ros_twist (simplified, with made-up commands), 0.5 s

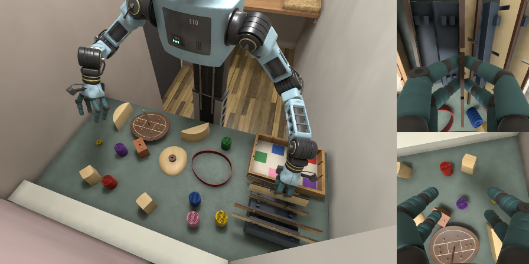R 491 -241 1174, 50 -1 -87, -1 -100 0, 63, tips 19 -40 131, 19 40 131, -19 40 131, -19 -40 131. L 370 543 985, 39 6 -92, 91 15 39, 0, tips 19 6 129, 19 -9 130, -19 -8 130, -19 6 130. Base. Camera 731 388 1769, -49 -29 -82, -47 88 -3

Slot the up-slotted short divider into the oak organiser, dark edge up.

right_twist: {linear: {x: 0.000, y: 0.000, z: 0.000}, angular: {x: 0.00, y: 0.00, z: 0.00}}
right_gripper: {position: 0.064}
right_thumb: {thumb_x: 0.000, thumb_y: 0.000, thumb_z: 0.000}
right_index: {index_x: 0.000, index_y: 0.000, index_z: 0.000}
right_middle: {middle_x: 0.000, middle_y: 0.000, middle_z: 0.000}
right_ring: {ring_x: 0.000, ring_y: 0.000, ring_z: 0.000}
left_twist: {linear: {x: -0.137, y: 0.054, z: 0.080}, angular: {x: -0.29, y: 0.17, z: 0.89}}
left_gripper: {position: 0.000}
left_thumb: {thumb_x: 0.000, thumb_y: 0.002, thumb_z: 0.002}
left_index: {index_x: 0.000, index_y: 0.000, index_z: 0.000}
left_middle: {middle_x: 0.000, middle_y: 0.000, middle_z: 0.000}
left_ring: {ring_x: 0.000, ring_y: 0.000, ring_z: 0.003}
cmd_vel: {linear: {x: 0.000, y: 0.000}, angular: {z: 0.000}}
